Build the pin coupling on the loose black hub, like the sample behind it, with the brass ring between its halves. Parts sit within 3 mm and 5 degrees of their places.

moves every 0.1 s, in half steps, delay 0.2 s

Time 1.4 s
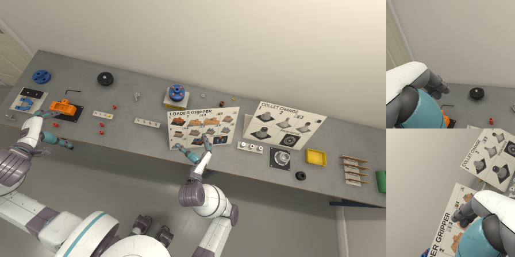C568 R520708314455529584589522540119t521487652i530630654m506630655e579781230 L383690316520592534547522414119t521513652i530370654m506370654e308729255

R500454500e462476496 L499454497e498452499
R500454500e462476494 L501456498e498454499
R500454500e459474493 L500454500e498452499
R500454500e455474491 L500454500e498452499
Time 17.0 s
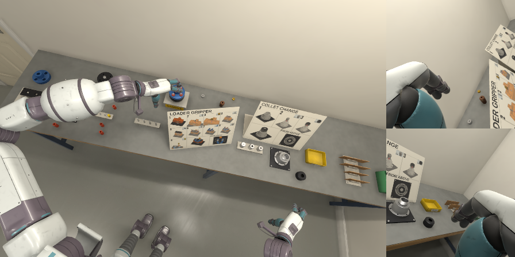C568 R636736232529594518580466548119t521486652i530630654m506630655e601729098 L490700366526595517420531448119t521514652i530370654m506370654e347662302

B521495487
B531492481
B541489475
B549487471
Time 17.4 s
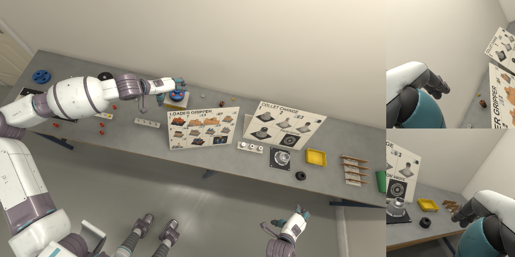C568 R641735231530594518581465546119t521486652i530630654m506630655e603729099 L497699368527595517419532450119t521514652i530370654m506370654e352662307

B556485467
B561483463
B565482461
B567481459
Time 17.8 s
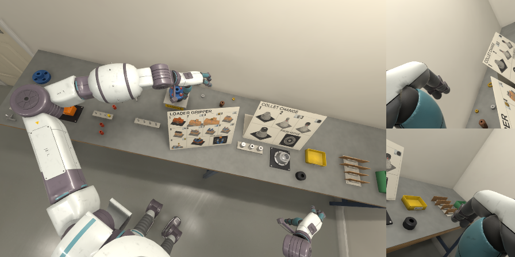C568 R662736230531594515585465539119t521486652i530630654m506630655e611729101 L531699380528595514415531457119t521514652i530370654m506370654e378662329

B569480458
B568480458
B566482460
B562483463
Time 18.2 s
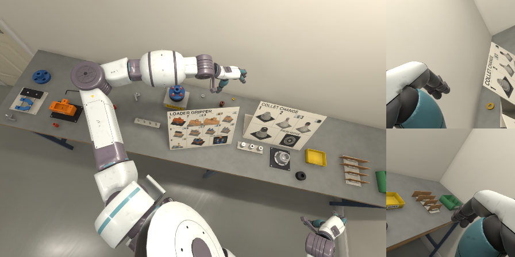C568 R689736226533594511589466529119t521486652i530630654m506630655e622729104 L577700391529595510411531468119t521514652i530370654m506370654e418662357

B557484466
B550486470
B542489474
B534491479
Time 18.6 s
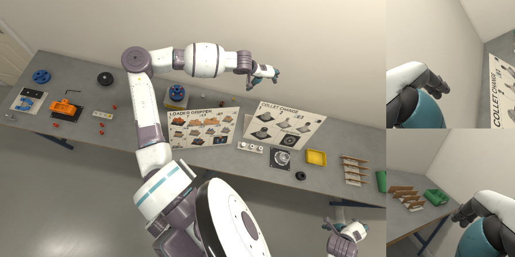C568 R713736220533594507592466519119t521486652i530630654m506630655e633729105 L619700395530595507408531477119t521514652i530370654m506370654e458662379

B525494485
B514497491
hold
hold
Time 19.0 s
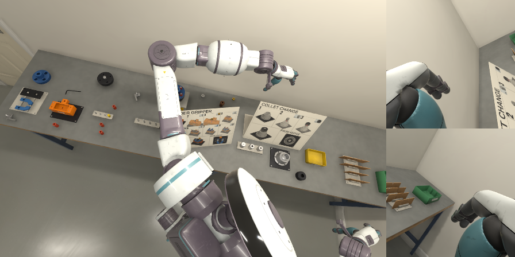C568 R725736215534594506593466514119t521486652i530630654m506630655e640729105 L641700395530595506406531482119t521514652i530370654m506370654e483662390

hold
hold
hold
hold
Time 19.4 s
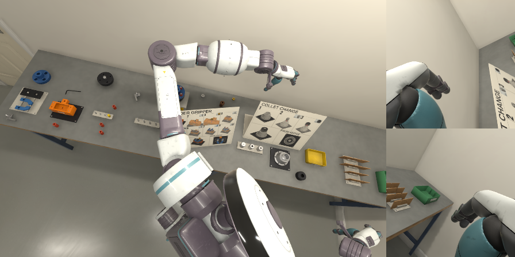C568 R723735214534594505593465514119t521486652i530630654m506630655e640729105 L640699395531595506407531483119t521514652i530370654m506370654e484662391

hold
hold
hold
hold
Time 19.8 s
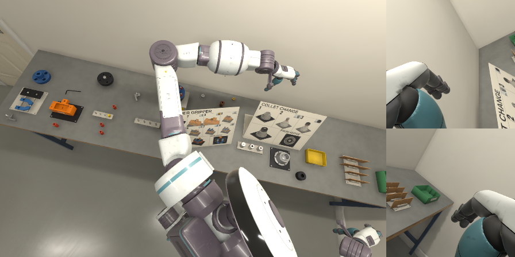C568 R724736214534594505593466514119t521486652i530630654m506630655e640729105 L641700395531595506407531483119t521514652i530370654m506370654e484662391

hold
Li499500500m500505500
Li497500500m500529496
Li494500500m501561476
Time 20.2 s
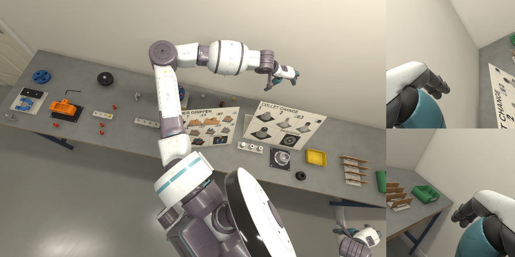C568 R724736214534594505593466514119t521486652i530630654m506630655e640729105 L641700395531595506407531483119t521514652i530370654m506370654e484662391

Li493500499m502562452
Lm502539449
Lm502515469
Lm501504489
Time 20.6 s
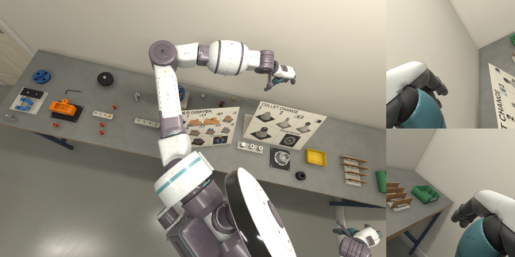C568 R724736214534594505593466514119t521486652i530630654m506630655e640729105 L641700395531595506407531483092t521514652i524372653m507431629e484662391

Lm500502493
Lt500499500i500501500
L502508505499502502500t500496501i500505500
L504518511500504504500t500493501i500507500
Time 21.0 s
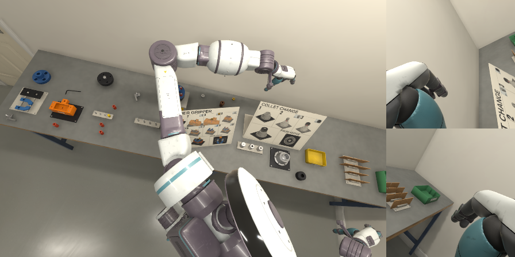C568 R724736214534594505593466514119t521486652i530630654m506630655e640729105 L641700395531595506407531483084t522514652i522375654m508445595e484662391

L505534521500508509500t500491501i500506499
L510546530500512513500t500490500i500506498
L512560535499514515500t499489500i499507499
L512570535500516518500t499489500i499508500e541510507
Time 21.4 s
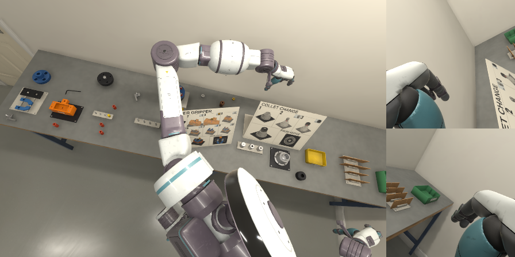C568 R724736214534594505593466514119t521486652i530630654m506630655e640729105 L641705398527596504405527487069t522505653i522386655m508445593e486663391

L510580530499516520500t500489500i500510496e550508507
L510582525498518521500t500491498i501510490
L508584520499518520500t501490492i501506492
L508584515499516520500t502489485i501504492
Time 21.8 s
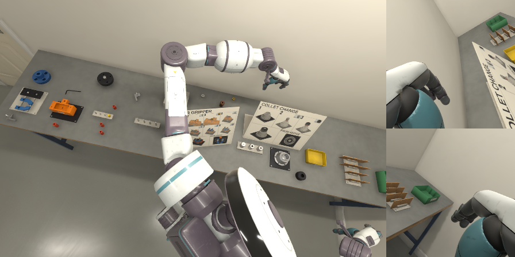C568 R724736214534594505593466514119t521486652i530630654m506630655e640729105 L643718404516599502401516496052t521493653i521395654m508445593e495665393

L505584512501512516500t500497494i501503493e543522504
L504584506501508512500t500500496e530522502
L500578504t501498496i500499500e517526502
L502568501t501494494i500502502m500500499e511524501
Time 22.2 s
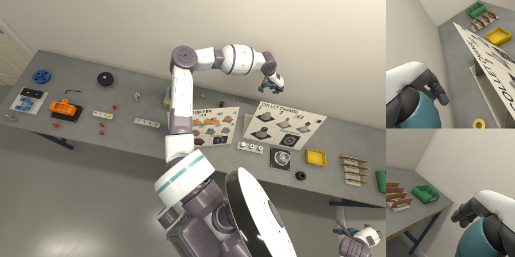C568 R724736214534594505593466514119t521486652i530630654m506630655e640729105 L644738407501600500400501509036t522481643i523405640m508445593e505670394

L499552502t500498496i500501499m501500500e506518501
L499538502t500500501i501503498e504512500
L499522502t500499502i501504498m500500497
Lt500501500i500499500m499500500
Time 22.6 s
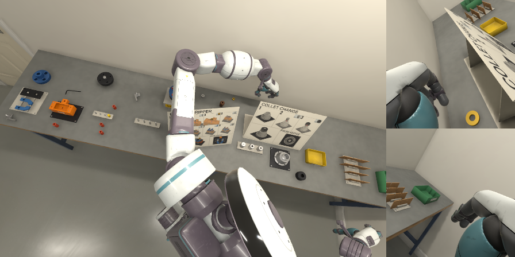C568 R724736214534594505593466514119t521486652i530630654m506630655e640729105 L644750408500600500400500509031t523477637i523406641m508445593e508675394

L500500500500502500500m500500501
hold
hold
L500516500
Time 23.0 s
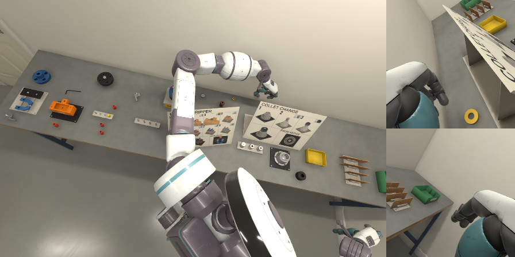C568 R724736214534594505593466514119t521486652i530630654m506630655e640729105 L644752408500600500401500510033t523478638i524406640m508445593e509676394

L500532500
L499552502
L498562504501502498500
L496578503e509528500
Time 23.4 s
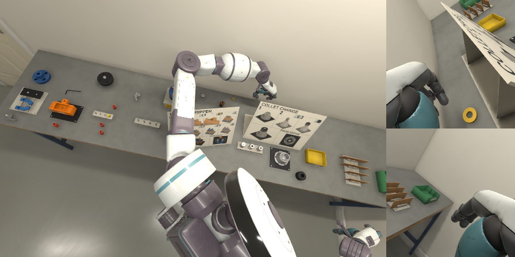C568 R724736214534594505593466514119t521486652i530630654m506630655e640729105 L644757408500600500401500510033t523479638i524405640m509445593e509677394

L496586503e513530500
L502590501e519536498
L509590500e526542497
L523572498
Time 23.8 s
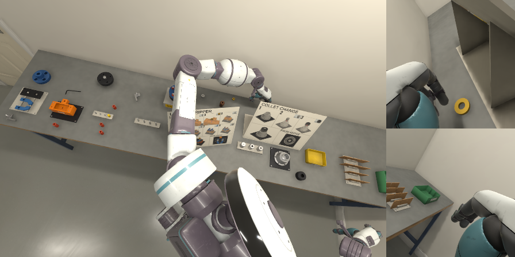C568 R724736214534594505593466514119t521486652i530630654m506630655e640729105 L643773408500600500401500511033t523479638i524405640m509445593e511683394

L539558493
L550538489
L552528486
L549518487
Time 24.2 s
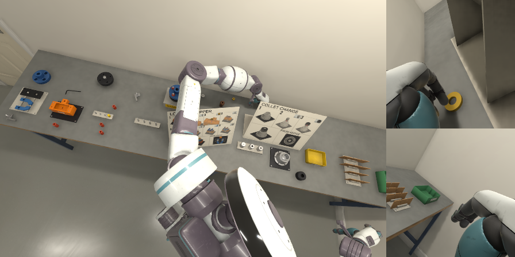C568 R724736214534594505593466514119t521486652i530630654m506630655e640729105 L649787408500600499401500511033t523479638i524405640m509445593e518691393

L543512486e547504492
L533508488
L526502493
hold
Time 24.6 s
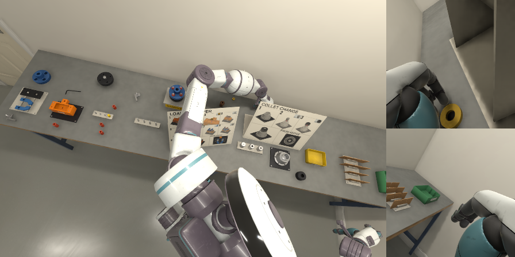C568 R724736214534594505593466514119t521486652i530630654m506630655e640729105 L659791405500600500401500511033t523479638i524405640m509445593e529695391

hold
L500498500
hold
hold
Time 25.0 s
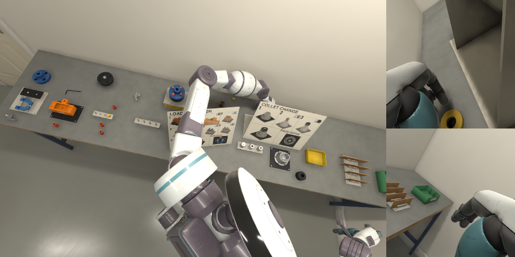C568 R724736214534594505593466514119t521486652i530630654m506630655e640729105 L661791404500600500401500511033t523479638i524405640m509445593e532695391

L503504499
L504508500499502502500
L504510500
L502510501
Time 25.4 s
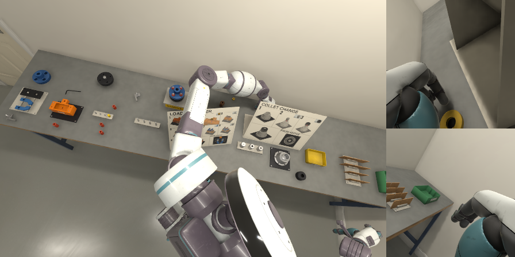C568 R724736214534594505593466514119t521486652i530630654m506630655e640729105 L662792404500600500401500511033t523479638i524405640m509445593e532695391

L498510499
L497510501
L499508502
L500508500
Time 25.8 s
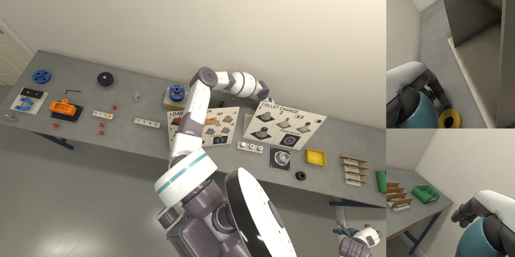C568 R724736214534594505593466514119t521486652i530630654m506630655e640729105 L662794404500600500401500512033t523479638i524405640m509445593e533697390

L500508500
L500506500
L500506500
L500500500
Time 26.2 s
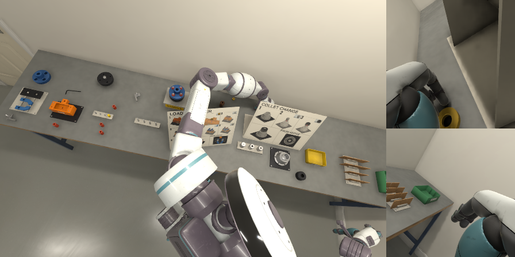C568 R724736214534594505593466514119t521486652i530630654m506630655e640729105 L662795404500600499401500512033t523479638i524405639m509445593e533698390

Li500499500
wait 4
Lt501496496i501503496
Lt501495496i501505496
Li501505497
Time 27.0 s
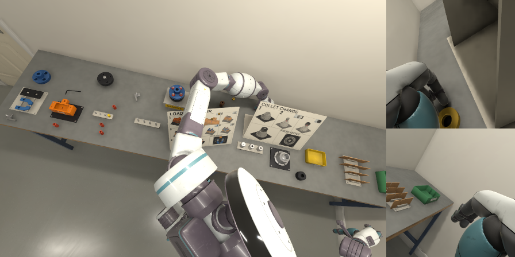C568 R724736214534594505593466514119t521486652i530630654m506630655e640729105 L662795404500600500401500512034t523479638i524405639m509445593e533698390

Li500504499
Lt500499499i501505500
Lt500499499i501505500
Lt500497499i501505500
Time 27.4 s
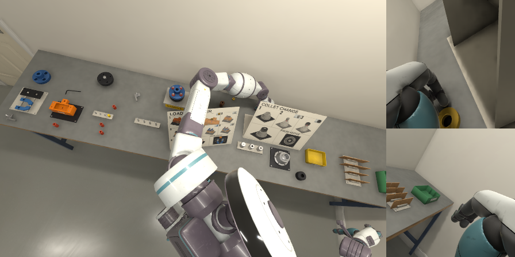C568 R724736214534594505593466514119t521486652i530630654m506630655e640729105 L662795404500600500401500512026t524474634i525411635m509445593e533698390

Lt500495500i499500500
Lt500498500i500502499
Lt501494498i501507497m500500497
L500502500t501491497i502512496m500501496
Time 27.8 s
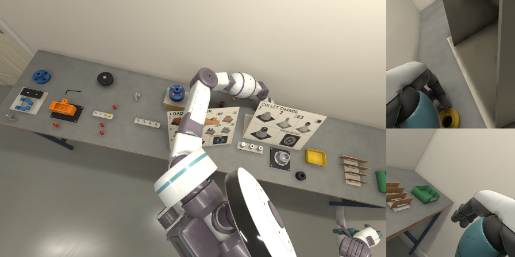C568 R724736214534594505593466514119t521486652i530630654m506630655e640729105 L662795404500600500401500512023t524473633i525414636m509445593e533698390

L500504500t501490497m500501496
Lt500489496i502513495m500500496
Lm500500496
Lm500500496
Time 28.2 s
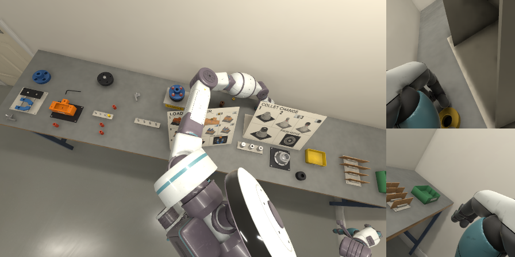C568 R724736214534594505593466514119t521486652i530630654m506630655e640729105 L662795404500600500401500512022t525472634i525414636m509446589e534698390

Lm500500496
hold
Lm500500496
hold
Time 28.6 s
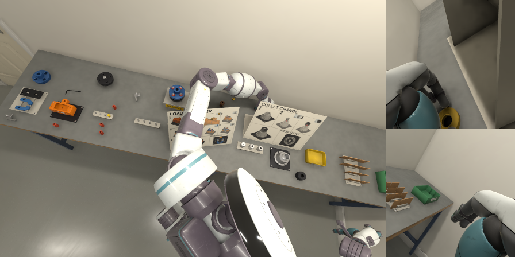C568 R724736214534594505593466514119t521486652i530630654m506630655e640729105 L662795404500600500401500512022t524472633i525414636m509446585e534698390

hold
L499496502m500499498
L496490503
L494480504
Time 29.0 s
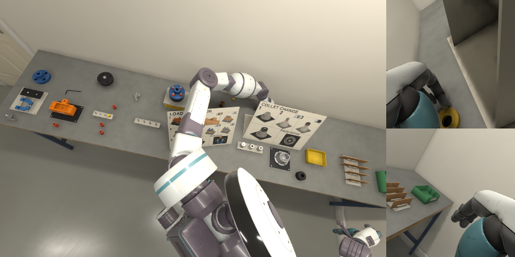C568 R724736214534594505593466514119t521486652i530630654m506630655e640729105 L662795404500600500401500512022t524472633i525414636m509446580e534698390

L487476503
L477474506
L464474509
L451474513
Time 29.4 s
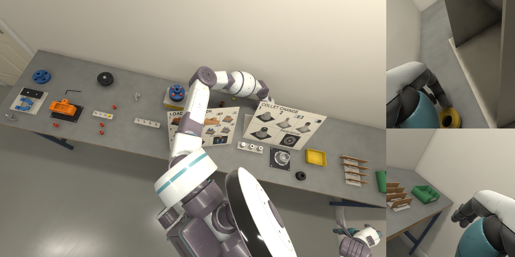C568 R724736214534594505593466514119t521486652i530630654m506630655e640729105 L661792405500600500401500512023t524472634i525414636m509445579e531696391

L444472514e444476510
L442462513
L448444510
L464426504
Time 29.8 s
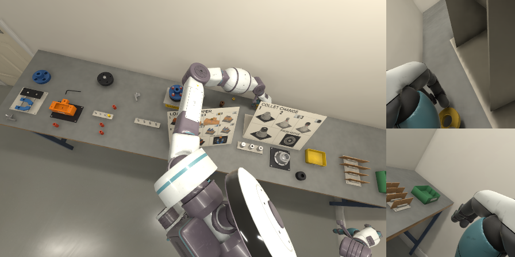C568 R724736214534594505593466514119t521486652i530630654m506630655e640729105 L651787407500600500401500512023t524472634i525414636m509445579e521693393

L484410501e469456504
L496402498e485452504
L500400496e486456502
L503400495e488460501
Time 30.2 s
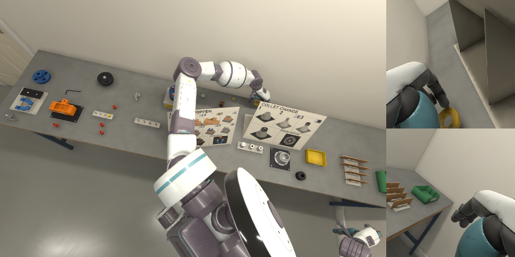C568 R724736214534594505593466514119t521486652i530630654m506630655e640729105 L643772408500600500401500512023t524472634i525414636m509445579e511685394

L501400498e489460499
L499402497500498500500e489460499
L499402497501494498500
L498414495502484492500
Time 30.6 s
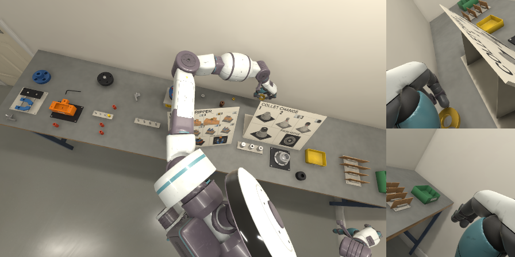C568 R724736214534594505593466514119t521486652i530630654m506630655e640729105 L643752408500600500401500512023t524472634i525414636m509445579e508677394

L496420494501474485500
L490426493503470481500e445470495
L486428488504468479500e445470493
L484430483504468479500
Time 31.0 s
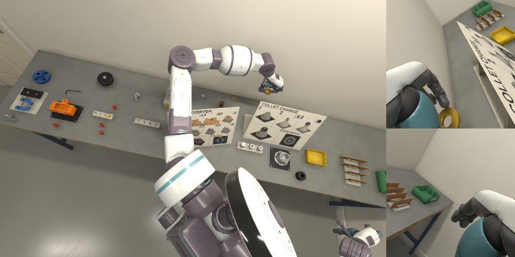C568 R724736214534594505593466514119t521486652i530630654m506630655e640729105 L643735407504600501400504504023t524472634i525414636m509445579e502670394

L479432478503468481500
L473444473504470484500
L471450472504472484500
L471462470503476486500
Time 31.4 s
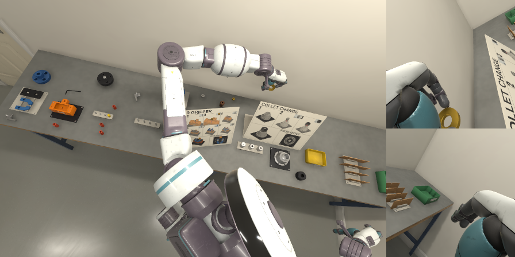C568 R724736214534594505593466514119t521486652i530630654m506630655e640729105 L640719404519598507404520478023t524472634i525414636m509445579e490665392

L473472473502480487500
L479482478502484492500
L485488486501490494500
L493494492
